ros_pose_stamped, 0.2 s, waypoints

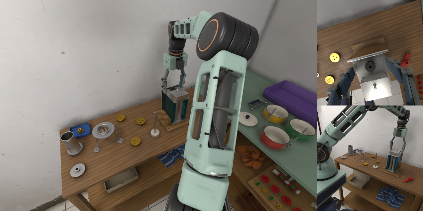R 542 -290 204, 0 0 -100, -3 -100 0, 88. Base. Camera -6 95 668, 66 -36 -66, -48 -88 0
pose: {position: {x: 0.5422, y: -0.2897, z: 0.2043}, orientation: {x: -1.000, y: 0.015, z: -0.002, w: 0.001}}
gripper: {position: 0.0879}
base: {forward: 0.0000, left: 0.0000, turn_left: 0.000}

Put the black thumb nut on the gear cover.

pose: {position: {x: 0.5415, y: -0.2900, z: 0.2045}, orientation: {x: -1.000, y: 0.015, z: -0.004, w: 0.000}}
